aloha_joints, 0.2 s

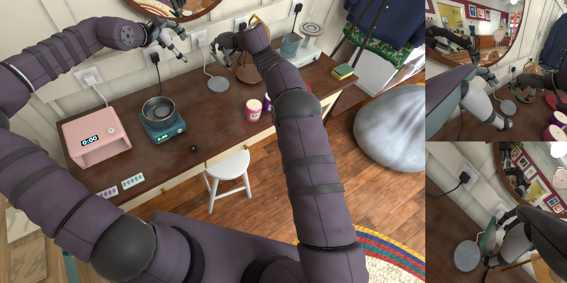R joints -28 76 -29 47 -111 -32 95, 830 180 184, 27 16 -95, 55 78 29, 42, tips 17 2 140, 16 81 141, 7 38 66, -9 37 58, -23 35 52. L joints 74 48 81 92 121 -25 -142, 689 285 316, 34 -58 -74, -93 -32 -18, 88, tips 15 9 140, 23 -94 141, 7 -93 141, -9 -32 70, -22 -32 62. Torso joints 528. Camera 42 20 779, 53 13 -84, 24 -97 0
[1.283, 0.834, 1.406, 1.612, 2.106, -0.440, -2.472, 0.77, 0.015, 0.009, 0.140, 0.023, -0.094, 0.141, 0.007, -0.093, 0.141, -0.009, -0.032, 0.070, -0.022, -0.032, 0.062, -0.484, 1.320, -0.504, 0.818, -1.935, -0.550, 1.655, 0.37, 0.017, 0.002, 0.140, 0.016, 0.081, 0.141, 0.007, 0.038, 0.066, -0.009, 0.037, 0.058, -0.023, 0.035, 0.052, 0.528]

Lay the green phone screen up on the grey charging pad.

[1.284, 0.835, 1.407, 1.613, 2.106, -0.440, -2.472, 0.78, 0.015, 0.010, 0.140, 0.023, -0.094, 0.141, 0.006, -0.094, 0.141, -0.009, -0.032, 0.070, -0.022, -0.032, 0.063, -0.515, 1.345, -0.440, 0.877, -1.928, -0.350, 1.427, 0.24, 0.018, 0.033, 0.137, 0.018, 0.049, 0.132, 0.007, 0.038, 0.065, -0.009, 0.037, 0.058, -0.023, 0.035, 0.052, 0.528]
